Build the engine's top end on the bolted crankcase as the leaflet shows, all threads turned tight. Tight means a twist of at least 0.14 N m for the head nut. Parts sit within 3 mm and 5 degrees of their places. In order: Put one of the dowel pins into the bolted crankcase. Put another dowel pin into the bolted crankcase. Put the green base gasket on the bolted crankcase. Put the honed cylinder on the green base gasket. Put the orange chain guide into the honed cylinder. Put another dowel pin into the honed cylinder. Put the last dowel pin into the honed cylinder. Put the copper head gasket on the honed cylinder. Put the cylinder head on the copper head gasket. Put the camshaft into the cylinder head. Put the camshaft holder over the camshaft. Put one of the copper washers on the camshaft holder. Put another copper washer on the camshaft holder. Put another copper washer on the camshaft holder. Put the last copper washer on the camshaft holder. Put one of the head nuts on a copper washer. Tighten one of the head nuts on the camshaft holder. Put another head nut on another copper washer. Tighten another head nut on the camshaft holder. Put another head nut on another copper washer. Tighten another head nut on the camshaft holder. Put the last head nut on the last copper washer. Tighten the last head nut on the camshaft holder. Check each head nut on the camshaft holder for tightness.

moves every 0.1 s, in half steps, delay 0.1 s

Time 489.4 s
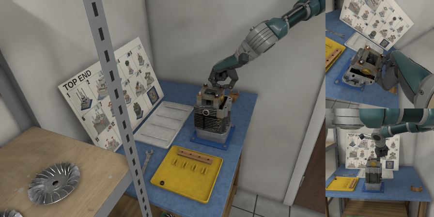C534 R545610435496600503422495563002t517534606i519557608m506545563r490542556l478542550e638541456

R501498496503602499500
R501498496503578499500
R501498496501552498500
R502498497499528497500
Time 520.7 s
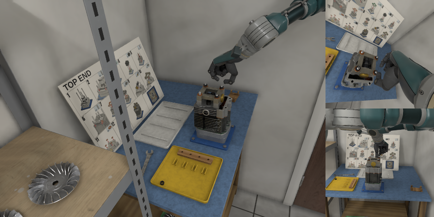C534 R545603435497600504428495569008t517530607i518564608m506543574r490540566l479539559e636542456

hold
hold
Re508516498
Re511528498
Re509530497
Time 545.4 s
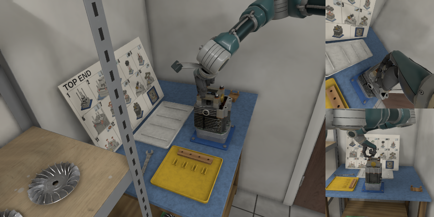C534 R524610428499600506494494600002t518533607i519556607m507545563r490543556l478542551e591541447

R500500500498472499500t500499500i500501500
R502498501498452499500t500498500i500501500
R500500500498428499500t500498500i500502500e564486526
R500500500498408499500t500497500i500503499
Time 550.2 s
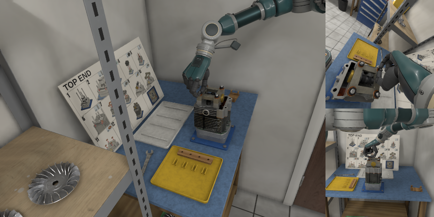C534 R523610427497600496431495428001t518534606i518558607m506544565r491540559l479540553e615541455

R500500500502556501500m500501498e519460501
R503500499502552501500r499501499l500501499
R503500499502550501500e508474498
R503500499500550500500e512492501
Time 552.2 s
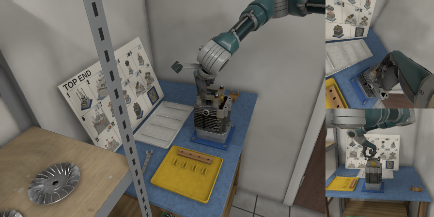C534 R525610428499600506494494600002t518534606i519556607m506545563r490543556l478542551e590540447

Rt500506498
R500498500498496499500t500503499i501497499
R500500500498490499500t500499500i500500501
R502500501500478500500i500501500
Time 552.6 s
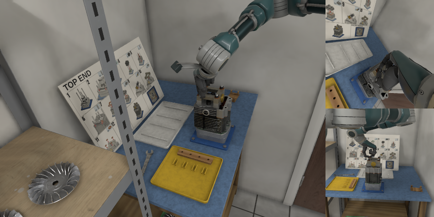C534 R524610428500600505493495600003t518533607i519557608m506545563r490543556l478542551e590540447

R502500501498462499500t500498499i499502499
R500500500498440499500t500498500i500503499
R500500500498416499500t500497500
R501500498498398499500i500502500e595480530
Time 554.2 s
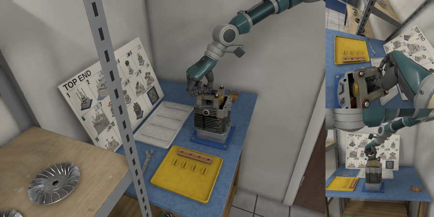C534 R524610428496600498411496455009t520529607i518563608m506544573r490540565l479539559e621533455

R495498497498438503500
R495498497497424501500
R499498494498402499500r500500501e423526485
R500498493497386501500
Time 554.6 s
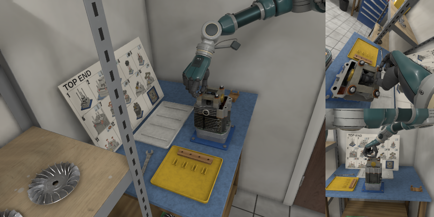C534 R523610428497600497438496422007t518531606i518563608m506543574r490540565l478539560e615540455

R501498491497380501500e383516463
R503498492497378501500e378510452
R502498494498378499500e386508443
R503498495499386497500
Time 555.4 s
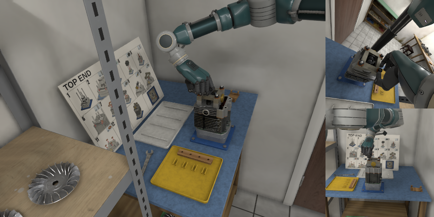C534 R524610426504600496584495446007t518531607i518563608m506543574r490540566l478539560e577543439

hold
hold
R501500498
hold
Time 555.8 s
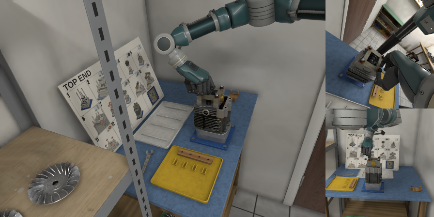C534 R524610426505600497589494455007t518531607i518563608m506543574r490540566l478539560e575542437

hold
Rt500505499i501495500
R502498497500504500500
R502498497500508500500t500500499i501495500
R502498497502514501500t500499499i500495500
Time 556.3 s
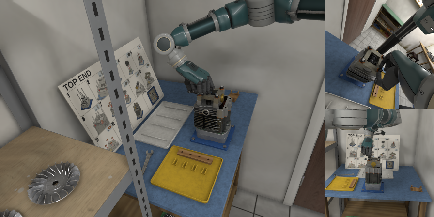C534 R524610426505600497588494454004t518532607i518559608m506543574r490540566l478539560e575542437

R502498497502528501500t500502499i500498499r500500499
R501500496500544500500t501506497i501496497m500500497r500500497l501500497
R499500497500566500500i501497497
R499500497502586501500t500503499i500499499m500500497r500500497e555506537
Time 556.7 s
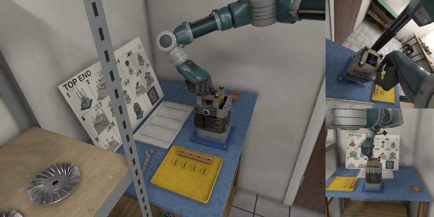C534 R524610426504600497580495441004t517532606i518557608m506543574r490540566l478539560e578543439

R501500498502602501500i500498499m500500497r500500497l501500497
R501500498502614501500t500503499i500496498m500500497e597496550
R500500500502620501500m500500497r500500497
R500500500501620503500t501504498i501495497m500500497r500500497l500500498e609488542
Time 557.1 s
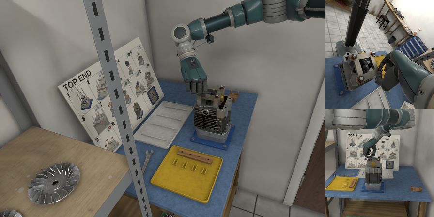C534 R523610427501600495516495401002t517534606i518558607m506543569r491540562l479539555e593544448

R500500500501614503500t501505498i501494497m500500497l500500498
R500500500501608503500m500500497r499501497l500501498
R500500500501590503500m500500497e565474510
R501500498501566503500t501506498i501492497m500501498l500501499
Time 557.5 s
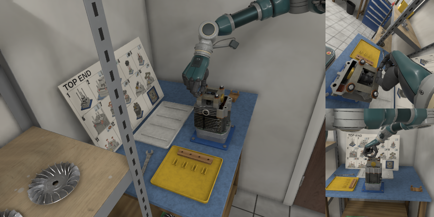C534 R523610427498600496437496422001t518535605i519558607m507544565r491540558l479540553e615540455

R500500500502554501500r500501499l500501499e519464501
R500500500502550501500t500505498i501494497m500501499
R503500499500548500500t500506498i501493497r500501499l500501499
R504500498500548500500r500501499e510484499
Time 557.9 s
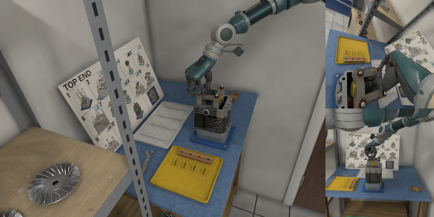C534 R523610428495600498410495457002t518534606i519557607m507544563r490541557l479541552e620532455

R504500498500548500500t501506498e513506502
R503500499500550500500r500502499
R503500499501550498500
R501500498503550499500
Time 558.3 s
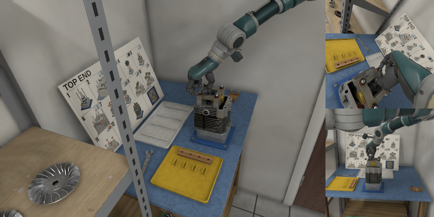C534 R523610428495600499401495491002t517534606i518557607m507545563r490542556l478542551e622532455

R501500498502564501500
R503500499502580501500i501494497
R503500499502594501500i502493496
R503498499502608501500e410508483
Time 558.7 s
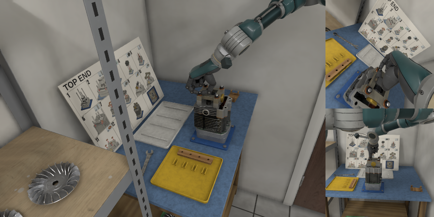C534 R524610428495600501404495529002t518534606i518557607m507545563r490543556l478542551e619536455

R503498499502614501500i501493496
R501498498503608499500e397512470
R502498497501592498500
R501498498501566498500
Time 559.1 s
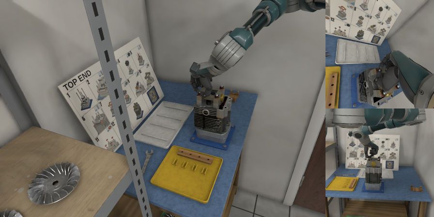C534 R524610428497600504460495592002t517534606i519557607m507545563r490543556l478542551e599539451

R501498498501542498500e462502484
R501498498501520498500
hold
hold
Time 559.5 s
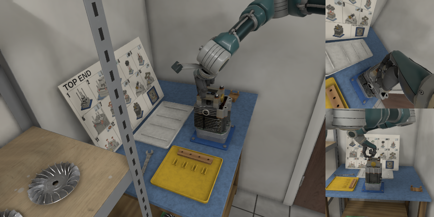C534 R525610428500600506494494600002t517534606i519557607m507545563r490543556l478542551e590540447

R502498501500496500500t501504498i501496497
R500498500500488500500t500501500i500499500
R500498500498472499500t500499500i500501500
R500498500498454499500t500498500i500501500
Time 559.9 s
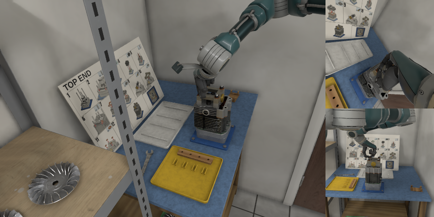C534 R525610428499600506490494599002t517534606i518557608m507545563r490543556l478542551e591540447

R501500503498430499500t500498499i500502499
R500500500497408501500t500498500i500503500e590484531
R500500500497392501500t499498500
R501500498498384499500e606490525
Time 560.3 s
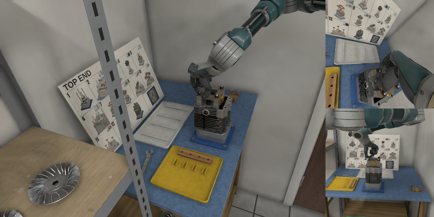C534 R524610428497600505446495584006t518531606i518559607m507545563r490543556l478542551e603538452

R499500497498394499500
R499500494497410501500i500502500m500499503r500499502l500499501e558476507
R499502494497420501500t500502500i499502500m500499507r500496503l501497503
R498496496498432503500m500498507r500497506l501498505
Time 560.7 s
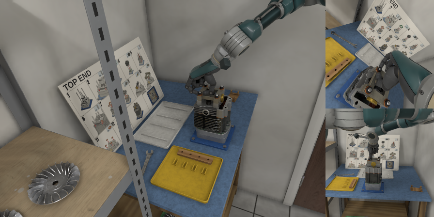C534 R524611428497600502403496525009t517529606i518561608m507544563r490543556l478541551e620535455

R498496496498444503500m500500506r500498506l501499505e504474498
R497498498499450502500m500500504r500500505l501500504
R497498498499450502500m500501503r499501504l500500503e497508501
R498500496499450502500
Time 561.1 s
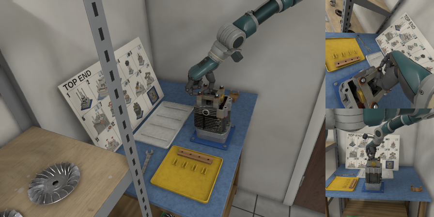C534 R523610428496600500402496481008t518531607i517564608m507543571r491540563l479539557e621529455

R502498497499446502500m500500502
R502498494500440500500l501500501
R500498493499438502500
R499498494497430501500
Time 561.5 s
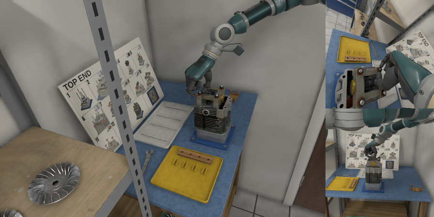C534 R523610428496600498417496445007t517532606i518563608m507543574r490540566l478539559e620536456

R501498496498410499500
R500498493500390500500e406522478
R500500493499382502500r500500501
R502498494498380499500e383510456
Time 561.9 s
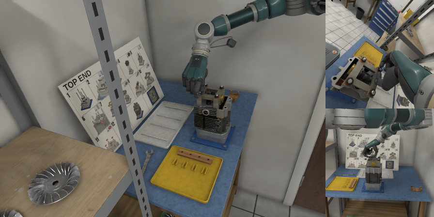C534 R523610427498600495467495406007t517532606i518563608m507543574r490541566l479539559e607542453

R504498493499378497500
R503498495501380498500
R505498496501390498500e416496446
R506498499503406499500
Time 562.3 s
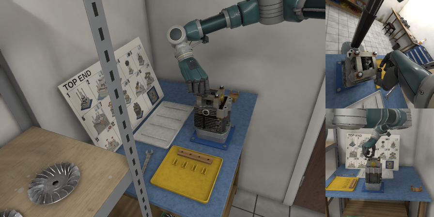C534 R523610426502600494552494415007t517531606i518563608m507543574r490540566l479539559e584545443

R503496499503432499500
R503498499503456499500
R503498499503478499500t501501500
R503498499503492499500
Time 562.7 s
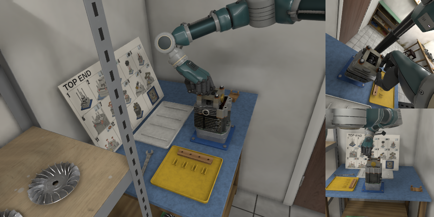C534 R524610426504600496586494450007t517531607i518563608m507543574r490540566l479539559e576543437

hold
hold
hold
hold
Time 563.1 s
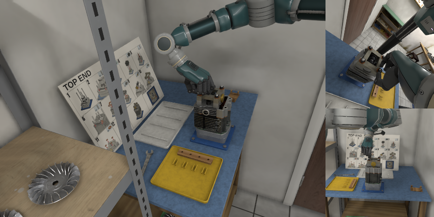C534 R524610426505600497589494455007t518531607i518563608m507543574r490540566l479539559e575543437

Rt500501499
hold
hold
hold
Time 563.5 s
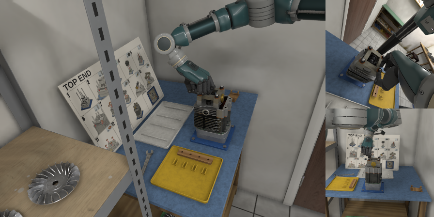C534 R524610426505600497589495455007t518531607i518563608m507543574r490540566l479539559e575543437

hold
R502500497500502500500t499500500i501495500
R502500497500504500500t499500500
R501500496500508500500t500499500i501495500
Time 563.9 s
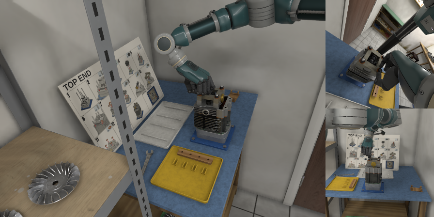C534 R524610426505600497589494454006t517531606i518561608m507543574r490540566l479539559e575543437

R501498496500514500500t501500500i500495500
R499498497502528501500i500495500
R501500498502544501500t500502499i500499499r500500499e517500514
R499500497502566501500t500506498i501496497m500500498r500500498l500500498
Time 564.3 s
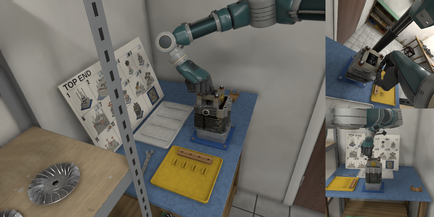C534 R524610426504600497580495441005t518530607i518557609m507543574r490540566l479539559e577544438

R498500499500586500500t500509496i501494496m500500497r500500497
R498500499500602500500m500500497r500500497l501500497e574508544
R498500499502614501500t501507496m500500497r500500497e592494549
R498500499502620501500m500500497r500500497l501501498
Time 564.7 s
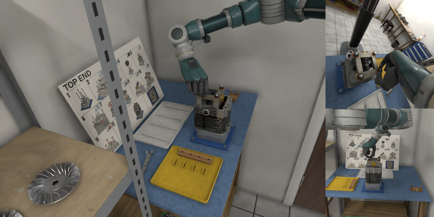C534 R523610427502600495527495404003t516533606i518557607m507543571r490540563l479539557e588544445

R500500500502620501500m500500497r500500497l500500498
R500500500501614503500m500500497r500500497l500500498e604486531
R500500500501608503500
R500500500501590503500m500500497r500501497l500501498
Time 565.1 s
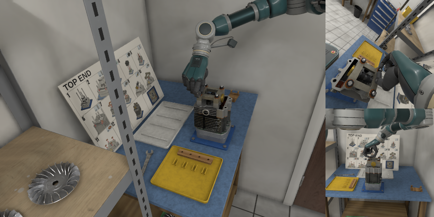C534 R523610427498600496445496417002t517533606i518558607m507543567r490540560l479539554e611542454

R500500500501566503500e538474504
R500500500500554500500m500500497r500501498l500501498e519462501
R501500498500550500500
R502500497500548500500t501505497i501494497m500501498r500501498l500501499
